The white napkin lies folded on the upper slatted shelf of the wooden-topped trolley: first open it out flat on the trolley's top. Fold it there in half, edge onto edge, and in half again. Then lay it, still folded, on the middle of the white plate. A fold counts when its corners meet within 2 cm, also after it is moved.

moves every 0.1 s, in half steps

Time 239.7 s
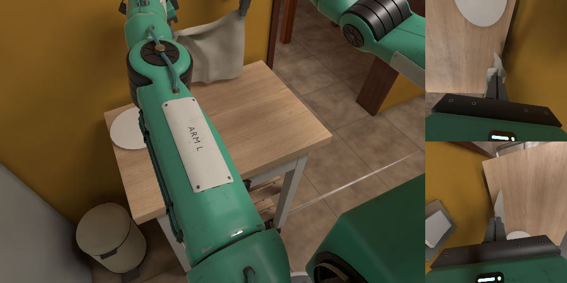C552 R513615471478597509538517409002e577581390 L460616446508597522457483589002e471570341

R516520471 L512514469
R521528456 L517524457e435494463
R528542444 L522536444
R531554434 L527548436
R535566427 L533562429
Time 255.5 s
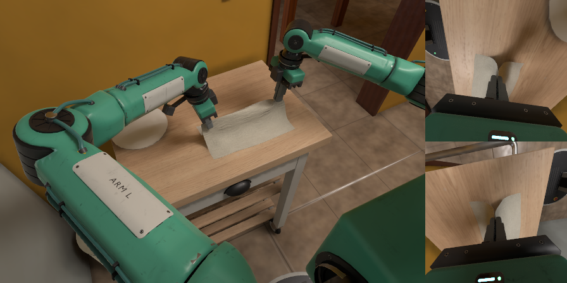C552 R542661421486599490543497410002e632629392 L488660396517598505458503591002e436579315

R573440456488498495500e561464510 L573442458487502493500e511474511
R581452452483498493500e569462507 L583452452485504493500e515480515
R585456450483498493500e575448508 L585456450483504491500e517484519
R584460446481498491500e577442504 L584460446481504491500
R582462442481496491500e574444499 L580464442481504491500
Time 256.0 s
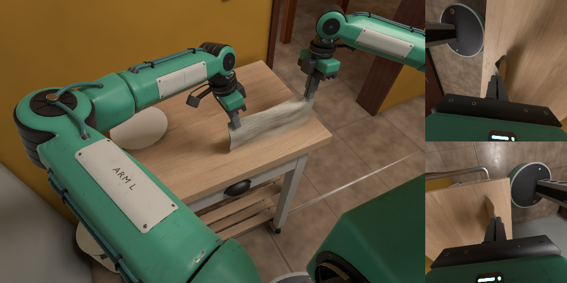C552 R563649409492597477544483412002e652617394 L509649384523597490461518591002e439572318

R573472430481496491500e568446495 L573476430481504491500
R564486419479496492500e557466490 L564490419481504491500
R555500410479496490500e545492485 L553504410481504489500
R547516406479496490500e537510481 L543516409481504489500
R536538415481498491500 L534540421483502491500
